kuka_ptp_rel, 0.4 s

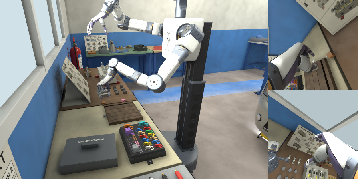R joints 100 24 -69 92 -115 99 -119, 596 -63 1261, 0 0 -100, 100 0 0, 96, tips 15 -12 123, 21 106 124, 4 106 125, -13 107 122, -28 104 102. L joints 38 11 -49 88 -7 -101 49, 584 129 883, -10 33 -94, -96 -29 0, 17, tips 15 -24 124, 15 -70 125, 6 -43 74, -10 -40 66, -21 -39 59. Torso joints 763. Base. Camera 579 1133 1352, -17 -90 -39, -98 19 0

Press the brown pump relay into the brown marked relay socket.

L: PTP_REL {A1 1.19, A2 -5.18, A3 -1.88, A4 -8.91, A5 -2.25, A6 1.81, A7 2.06}
L: GRIP(17.3)
